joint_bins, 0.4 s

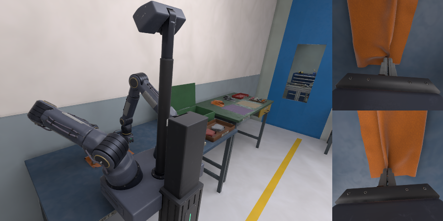R joints -30 59 -27 106 9 23 -82, 436 -111 823, 0 0 -100, 100 -3 0, 2. L joints 21 62 36 105 -77 53 -27, 443 127 824, 0 0 -100, -100 4 0, 2. Torso joints 571. Base. Camera -515 498 1523, 65 -68 -33, -71 -70 6

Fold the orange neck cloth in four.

128 129 128 128 129 127 129 0 127 129 127 128 126 127 130 0 128 128 128 128
